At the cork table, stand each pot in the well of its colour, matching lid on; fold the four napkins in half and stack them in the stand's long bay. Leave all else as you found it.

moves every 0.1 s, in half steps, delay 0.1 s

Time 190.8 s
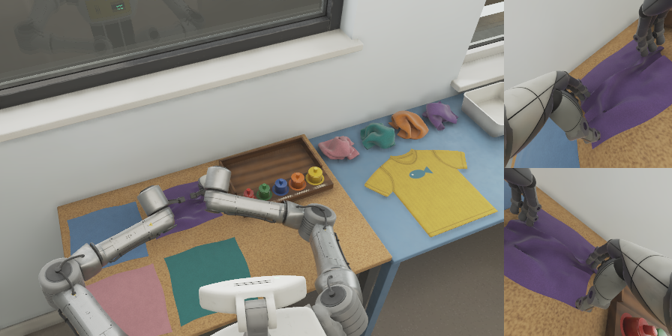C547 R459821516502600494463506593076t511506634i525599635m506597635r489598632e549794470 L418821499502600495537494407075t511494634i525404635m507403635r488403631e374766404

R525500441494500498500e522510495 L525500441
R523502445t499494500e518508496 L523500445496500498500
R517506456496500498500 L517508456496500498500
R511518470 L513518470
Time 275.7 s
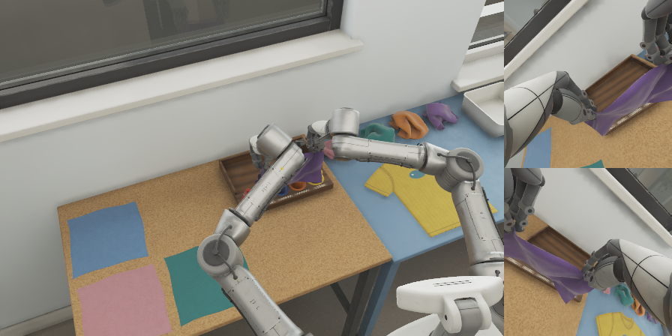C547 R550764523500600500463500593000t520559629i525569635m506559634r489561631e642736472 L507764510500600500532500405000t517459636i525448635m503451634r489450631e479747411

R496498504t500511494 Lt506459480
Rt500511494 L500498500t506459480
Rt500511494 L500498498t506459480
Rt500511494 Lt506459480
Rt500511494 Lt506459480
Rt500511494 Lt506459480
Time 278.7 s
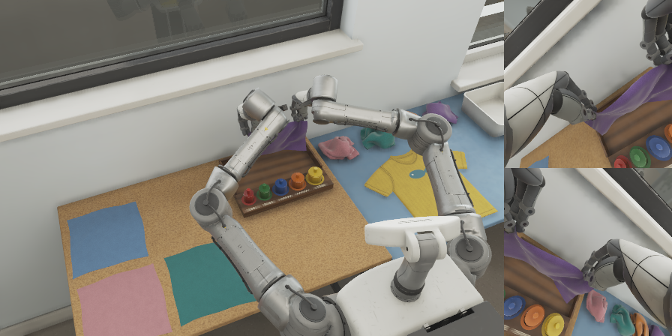C547 R540764560500600499463501593000t520559629i525569635m506559634r489561631e632736509 L498764548500600500532500405000t517459636i525448635m503451634r489450631e471747448

Rt500511494 Lt506459480
Rt500511494 Lt506459480
Rt500511494 Lt506459480
Rt500511494 Lt506459480
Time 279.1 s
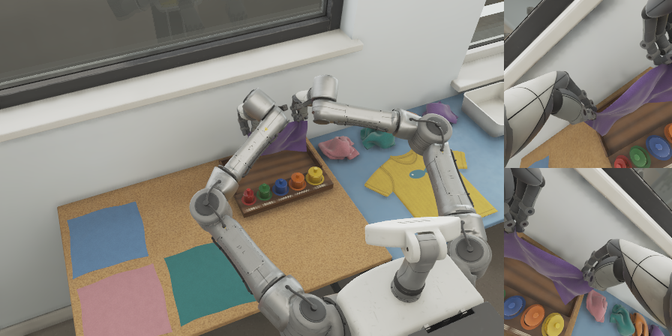C547 R540764560500600500463500593000t520559629i525569635m506559634r489561631e633736509 L498764548500600500532500405000t517459636i525448635m503451634r489450631e471747448

Rt500511494 Lt506459480
Rt500511494 Lt506459480
Rt500511494 Lt506459480
Rt500511494 Lt506459480
Rt500511494 Lt506459480
Rt500511494 Lt506459480
Rt500511494 Lt506459480
Rt500511494 Lt506459480
Rt500511494 Lt506459480
Rt500511494 Lt506459480
Rt500511494 Lt506459480
Rt500511494 Lt506459480
Rt500511494 Lt506459480
Rt500511494 Lt506459480
Rt500511494 Lt506459480
Rt500511494 Lt506459480
Rt500511494 Lt506459480
Rt500511494 Lt506459480
Rt500511494 Lt506459480
Rt500511494 Lt506459480
Rt500511494 Lt506459480
Rt500511494 Lt506459480
Rt500511494 Lt506459480
Rt500511494 Lt506459480
Rt500511494 Lt506459480
Rt500511494 Lt506459480
Rt500511494 Lt506459480
Rt500511494 Lt506459480
Rt500511494 Lt506459480
Rt500511494 Lt506459480
Rt500511494 Lt506459480
Rt500511494 Lt506459480
Rt500511494 Lt506459480
Rt500511494 Lt506459480
Rt500511494 Lt506459480
Rt500511494 Lt506459480
Rt500511494 Lt506459480
Rt500511494 Lt506459480
Rt500511494 Lt506459480
Rt500511494 Lt506459480
Rt500511494 Lt506459480
Rt500511494 Lt506459480
Rt500511494 Lt506459480
Rt500511494 Lt506459480
Rt500511494 Lt506459480
Rt500511494 Lt506459480
Rt500511494 Lt506459480
Rt500511494 Lt506459480
Rt500511494 Lt506459480
Rt500511494 Lt506459480
Rt500511494 Lt506459480
Rt500511494 Lt506459480
Rt500511494 Lt506459480
Rt500511494 Lt506459480
Rt500511494 Lt506459480
Rt500511494 Lt506459480
Rt500511494 Lt506459480
Rt500511494 Lt506459480
Rt500511494 Lt506459480
Rt500511494 Lt506459480
Rt500511494 Lt506459480
Rt500511494 Lt506459480
Rt500511494 Lt506459480
R502500498t500511494 L502500498t506459480
R502502498t500511494 L502502496t506459480
R502508496t500511494 L500508496t506459480
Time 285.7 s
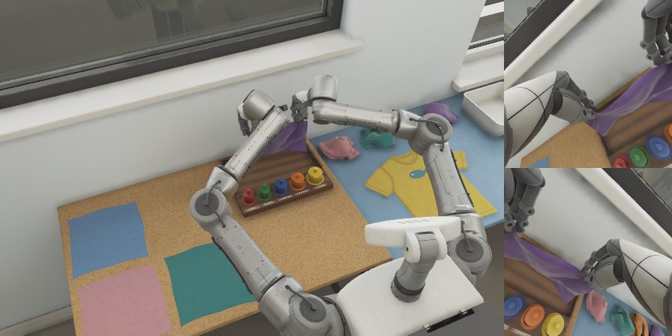C547 R540764560500600500463500593000t520559629i525569635m506559634r489561631e633736509 L498764548500600500532500405000t517459636i525448635m503451634r489450631e471747448

R500514496t500511494 L500512496t506459480
R500518496t500511494 L500518496t506459480
R500522496t500511494 L502524496t506459480
R502526496t500511494 L502528496t506459480
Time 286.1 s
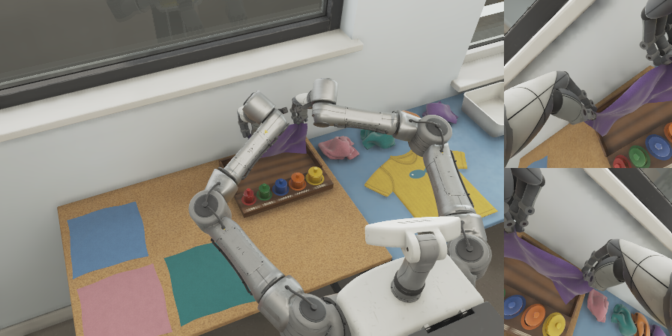C547 R540767560500600500463500593000t520559629i525569635m506559634r489561631e633738509 L498767547500600500532500405000t517459636i525448635m503451634r489450631e470749448

R502528496t500511494 L502528496t506459480
R502530496t500511494 L500528496t506459480
R502528494t500511494 L500528496t506459480
R502528494t500511494 L502528494t506459480
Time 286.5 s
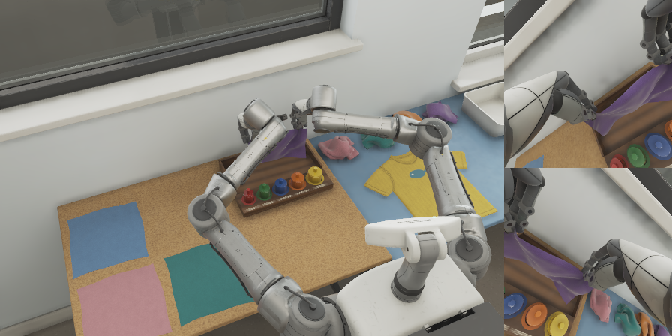C547 R540774560500600500463500593000t520559629i525569635m506559634r489561631e634742510 L498774547500600500532500405000t517459636i525448635m503451634r489450631e468753447

R502530494t500511494 L502530494t506459480
R502528490t500511494 L504528492t506459480
R506526488t500511494 L506528488t506459480
R508526488t500511494 L506526486t506459480
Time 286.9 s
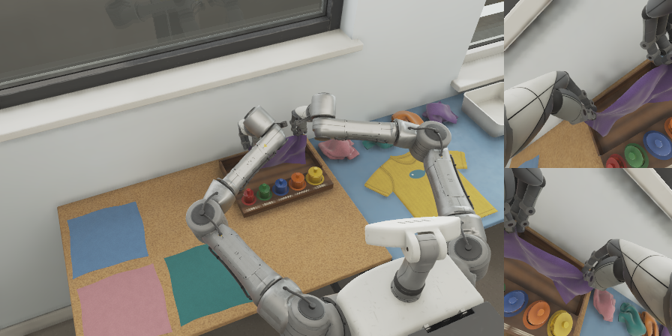C547 R541780559500600500463500593000t520559629i525569635m506559634r489561631e636746510 L499780546500600500532500405000t517459636i525448635m503451634r489450631e467757446

R506526486t500511494e504512502 L506524486t506459480
R504526488t500511494 L504526488t506459480
R504528492t500511494 L504528492t506459480
R502528500t500511494 L500528498t506459480
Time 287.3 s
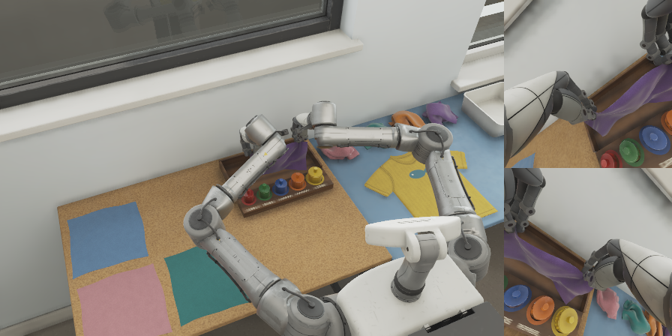C547 R542786556500600500463500593000t520559629i525569635m506559634r489561631e638748511 L500786544500600500532500405000t517459636i525448635m503451634r489450631e465761444

R498526506t500511494 L498526506t506459480
R494524510t500511494 L496524512t506459480
R494520514t500511494 L494522514t506459480e508506506
R492518518t500511494 L492520516t506459480
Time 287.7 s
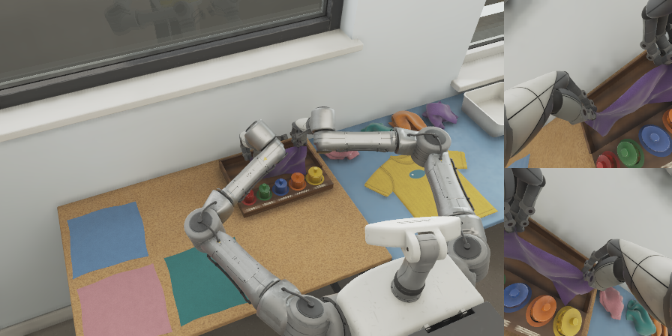C547 R541793558500600500463501593000t520559629i525569635m506559634r489561631e637752511 L499792545500600500532500405000t517459636i525448635m503451634r489450631e465765445

R492518518t500511494 L490518518t506459480
R492520518t500511494 L492520518t506459480
R492520518t500511494 L492520518t506459480
R492520518t500511494 L492520518t506459480
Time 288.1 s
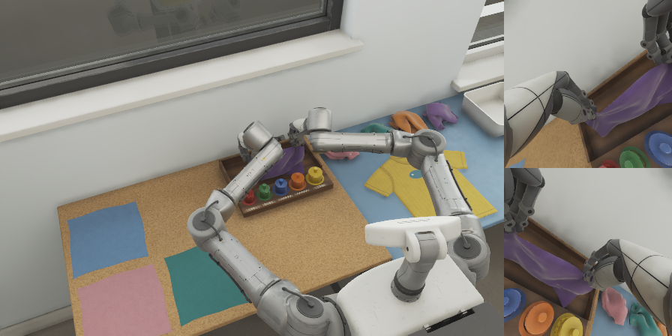C547 R539797562500600499463501593000t520559629i525569635m506559634r489561631e635755511 L497797549500600499532499405000t517459636i525448635m503451634r489450631e467766446

R494520518t500511494 L492520518t506459480
R494522516t500511494 L492520516t506459480
R492520516t500511494 L494520516t506459480
R492520518t500511494 L494520516t506459480
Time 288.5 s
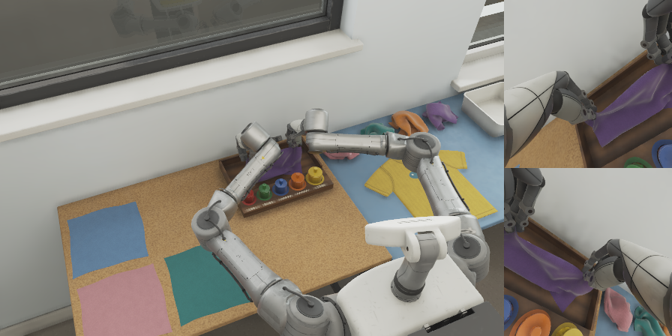C547 R538802566500600499463501593000t520559629i525569635m506559634r489561631e632758511 L495802554500600499532499405000t517459636i525448635m503451634r489450631e470768448

R492520518t500511494 L492520518t506459480
R492520516t500511494 L492520518t506459480
R494520516t500511494 L494520516t506459480
R494520516t500511494 L492520516t506459480
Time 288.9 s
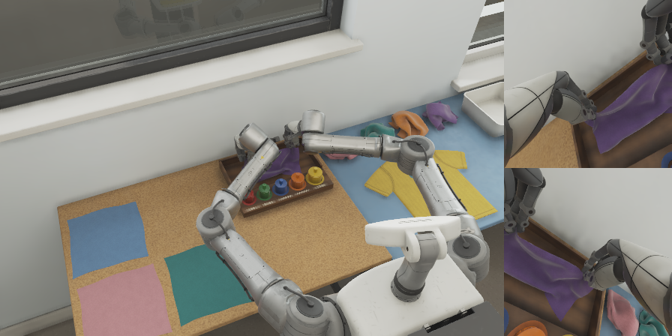C547 R536807571500600499463501593000t520559629i525569635m506559634r489561631e628760511 L494807558500600499532499405000t517459636i525448635m503451634r489450631e473770450

R494520516t500511494 L492520516t506459480
R492522518t500511494e476512495 L492520516t506459480
R492522516t500511494e472508497 L494520516t506459480
R492520516t500511494 L494520516t506459480
